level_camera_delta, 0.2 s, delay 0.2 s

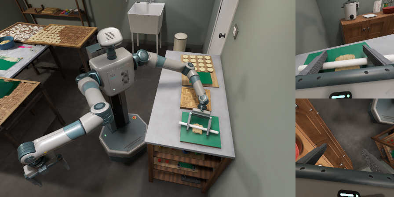R -501 922 331, 0 100 0, 79 0 61, 128. L 338 1060 680, -30 31 -90, -95 0 32, 128. Base. Camera 1971, -1 72 69, 100 1 0

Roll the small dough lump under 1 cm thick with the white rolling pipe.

R501500500 L499500499500500500499 B500500500
